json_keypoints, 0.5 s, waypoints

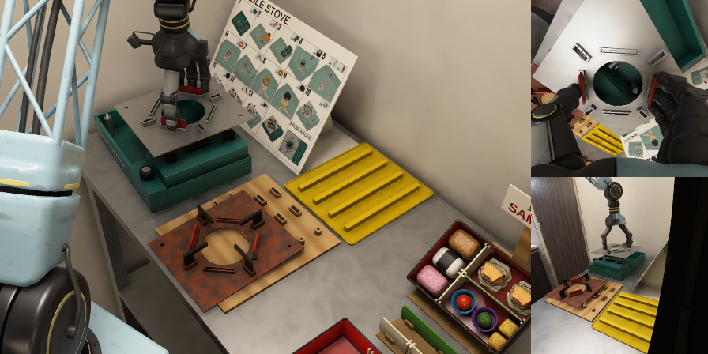R 708 314 171, -1 -1 -100, 93 38 -1, 121, tips 0 -76 176, 30 68 178, 0 68 178, -30 67 178. Camera -116 -457 969, 61 41 -68, 56 -83 1
{"arm": {"points": [708.8, 315.2, 291.1, 643.0, 287.2, 171.8, 773.1, 340.5, 170.4], "thumb": [0.0, -75.7, 175.9], "index": [30.3, 68.2, 178.5], "middle": [0.0, 68.1, 178.1], "ring": [-30.3, 67.4, 178.1]}}

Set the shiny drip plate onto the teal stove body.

{"arm": {"points": [722.1, 402.5, 263.3, 662.9, 378.1, 143.8, 780.2, 424.2, 142.7], "thumb": [0.0, -47.0, 177.2], "index": [30.3, 52.7, 179.5], "middle": [0.0, 51.7, 179.1], "ring": [-30.3, 50.8, 179.0]}}
